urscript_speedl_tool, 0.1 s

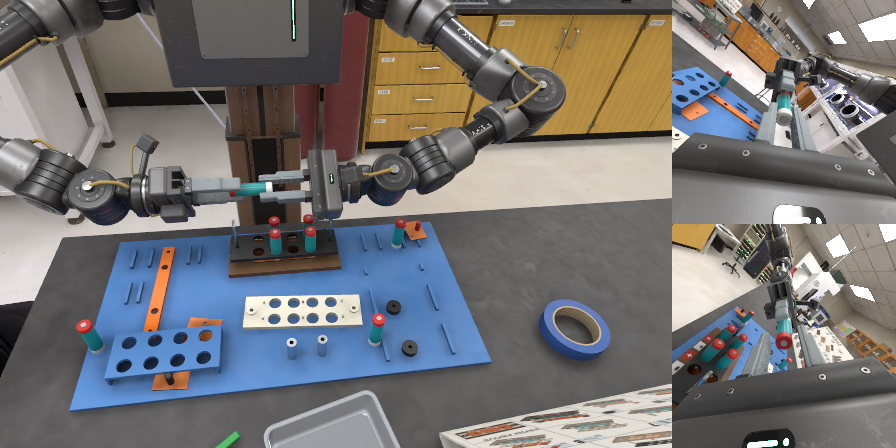R -146 449 546, 99 0 15, 7 -87 -49, 38. L -95 449 554, -99 1 -15, -13 -50 86, 20. Base. Camera 662, 3 69 73, 100 -5 0

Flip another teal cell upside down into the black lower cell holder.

speedl(in_tool([0.000, 0.000, 0.000, 0.00, 0.00, 0.00]), a=5) # right
rq_move(156) # right
speedl(in_tool([0.002, 0.008, -0.004, 0.00, 0.00, 0.00]), a=5) # left
rq_move(253) # left
set_base([0.000, 0.000, 0.00])
